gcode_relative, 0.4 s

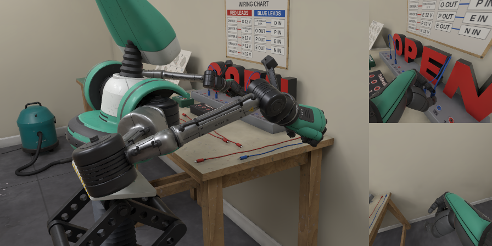R 348 -418 252, 33 61 -72, 87 -49 -1, 11, tips 15 28 124, 15 66 125, 6 44 74, -10 40 66, -22 39 59. L 708 343 136, 70 -32 -64, -49 -87 -10, 2, tips 14 -34 125, 16 -57 126, 7 -45 65, -10 -42 58, -22 -42 52. Base. Camera -262 -1087 578, 40 86 -31, 90 -44 -6

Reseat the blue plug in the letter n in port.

T1 G91 G1 X0.0 Y0.0 Z0.0 A0.0 B0.0 C0.0 S11.7
T2 G91 G1 X26.2 Y-15.9 Z-24.8 A-0.4 B2.2 C0.1 S0.0
